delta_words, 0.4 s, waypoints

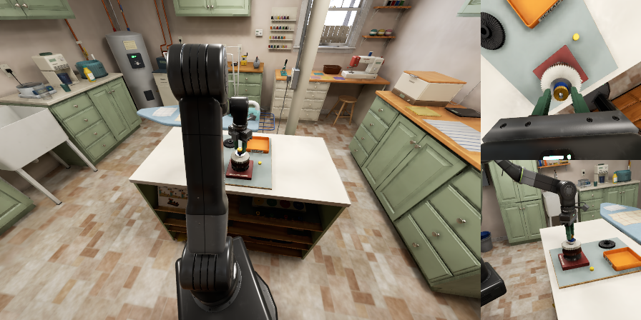R -2 503 641, 0 100 0, 77 0 -64, 39. Camera 669, 0 67 74, 100 0 0

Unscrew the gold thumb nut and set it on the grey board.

R right 0 cw 52
